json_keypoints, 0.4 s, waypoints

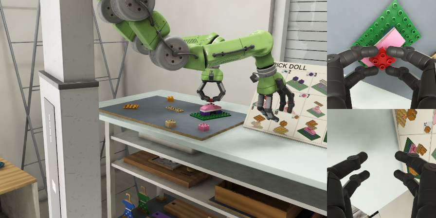R 525 -277 121, 39 -7 -92, 92 -4 40, 44, tips 18 -30 147, 18 30 146, -18 30 146, -18 -30 146. L 542 112 79, 1 0 -100, -73 68 -1, 10, tips 19 14 130, 18 -12 131, -18 -12 131, -18 15 132. Base. Camera -381 -1041 416, 49 83 -25, 86 -50 2
{"right": {"points": [477.8, -268.6, 231.4, 495.7, -275.6, 108.7, 554.3, -278.3, 134.1], "thumb": [18.4, -29.9, 146.5], "index": [18.4, 30.0, 146.3], "middle": [-18.4, 30.0, 146.3], "ring": [-18.4, -29.9, 146.3]}, "left": {"points": [540.6, 111.7, 198.5, 530.5, 121.9, 78.4, 552.7, 101.2, 78.6], "thumb": [19.1, 14.0, 130.4], "index": [18.4, -12.4, 130.8], "middle": [-18.4, -12.1, 131.1], "ring": [-18.4, 14.7, 132.1]}, "base": [0.0, 0.0, 0.000]}

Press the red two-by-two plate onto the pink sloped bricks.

{"right": {"points": [475.7, -268.5, 232.4, 493.6, -275.5, 109.7, 552.3, -278.1, 135.1], "index": [18.4, 30.3, 146.3], "middle": [-18.4, 30.3, 146.3], "ring": [-18.4, -30.3, 146.3]}, "left": {"points": [540.3, 111.8, 195.4, 533.8, 118.5, 75.3, 548.4, 104.9, 75.5], "thumb": [18.8, 9.0, 127.4], "index": [18.4, -2.5, 125.7], "middle": [-18.4, -2.0, 125.3], "ring": [-18.4, 2.3, 125.7]}, "base": [0.0, 0.1, 0.000]}
